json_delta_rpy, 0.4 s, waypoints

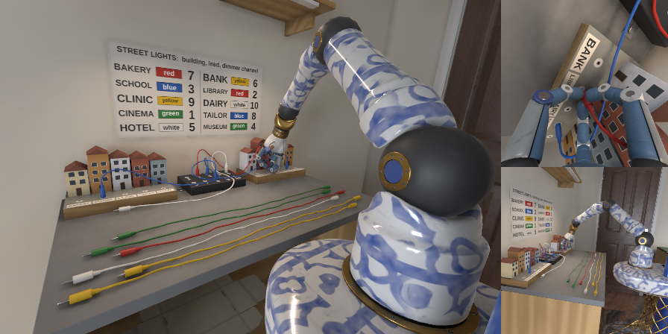R 662 -229 48, 36 1 -93, 93 2 36, 8, tips 0 -11 141, 11 4 133, -12 4 133. Base. Camera -44 341 279, 80 -55 -25, -56 -83 4

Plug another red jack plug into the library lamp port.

{"arm": {"position": {"x": -0.5, "y": 0.1, "z": -8.0}, "rotation": {"roll": 0.0, "pitch": 0.1, "yaw": 0.0}, "grip": 0.00, "thumb": {"thumb_x": 0.0, "thumb_y": 5.2, "thumb_z": -2.5}, "index": {"index_x": -16.3, "index_y": -7.5, "index_z": -13.8}, "middle": {"middle_x": 16.2, "middle_y": -5.6, "middle_z": -11.7}}}
